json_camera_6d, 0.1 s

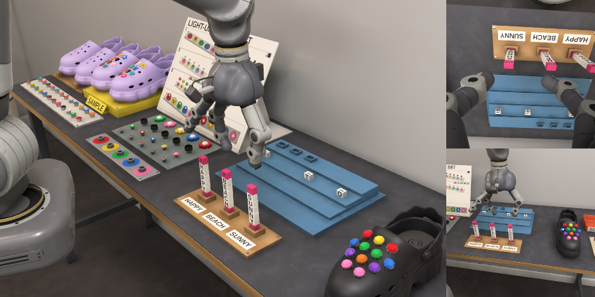R 29 -1 1051, 8 89 46, -59 -33 74, 63, tips 0 -48 177, 30 124 157, 0 39 178, -30 124 157. Base. Camera 666, -7 -89 -45
{"arm": {"position": [0.029, -0.001, 1.051], "rotation": [-0.803, 0.327, -0.497, -0.590, -0.329, 0.737], "gripper": 0.063, "thumb": [0.000, -0.048, 0.177], "index": [0.030, 0.124, 0.157], "middle": [0.000, 0.039, 0.178], "ring": [-0.030, 0.124, 0.157]}, "base": [0.000, 0.000, 0.000]}

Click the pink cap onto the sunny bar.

{"arm": {"position": [0.004, -0.020, 1.023], "rotation": [-0.805, 0.323, -0.498, -0.589, -0.332, 0.737], "gripper": 0.057, "thumb": [0.000, -0.042, 0.176], "index": [0.030, 0.125, 0.157], "middle": [0.000, 0.039, 0.178], "ring": [-0.030, 0.124, 0.158]}, "base": [0.000, 0.000, 0.000]}
